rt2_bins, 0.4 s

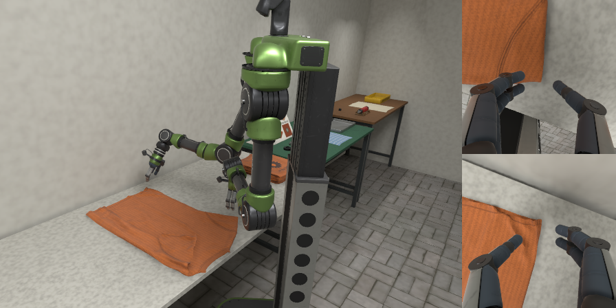R 611 -395 902, 35 -26 -90, -24 -95 18, 53, tips 0 -36 146, 12 34 147, -12 34 147. L 167 -163 887, 6 -3 -100, -24 -97 2, 45, tips 0 32 146, 12 -31 147, -12 -31 147. Base. Camera 153 1216 1670, 2 -93 -36, -100 -4 3

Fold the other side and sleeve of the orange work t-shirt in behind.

0 128 127 127 135 132 121 155 128 130 128 128 126 128 128 126 128 128 128 128 131 128 126 171 128 125 128 128 130 128 128 130 128 128 128 128
